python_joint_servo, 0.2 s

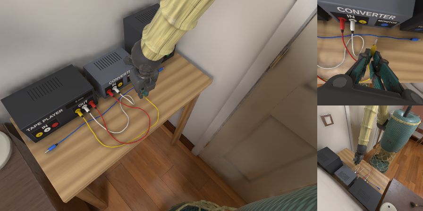R joints 146 -4 10 122 -36 -17 56, 658 -144 80, 19 -10 -98, -19 -98 6, 10. Torso joints 575. Camera 326 152 679, 34 -42 -84, -68 -73 9
arm.servo_j([2.540, -0.070, 0.173, 2.123, -0.637, -0.294, 0.969])
arm.gripper.move(0.010)
torso.move(0.575)

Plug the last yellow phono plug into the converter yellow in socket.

arm.servo_j([2.472, 0.053, 0.250, 2.060, -0.650, -0.427, 0.828])
arm.gripper.move(0.000)
torso.move(0.576)
